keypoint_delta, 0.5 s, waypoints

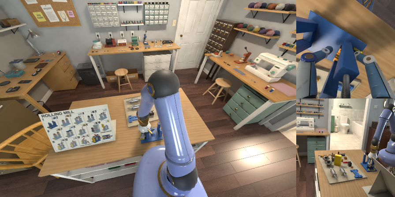R -21 737 341, 5 100 -1, -98 4 -18, 35, tips 0 -46 149, 13 8 147, -14 8 147. Base. Camera 784, 0 72 70, 100 0 0

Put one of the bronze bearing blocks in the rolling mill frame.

R498497499504500501495500499t500496500i500499500m500499500 B500500500
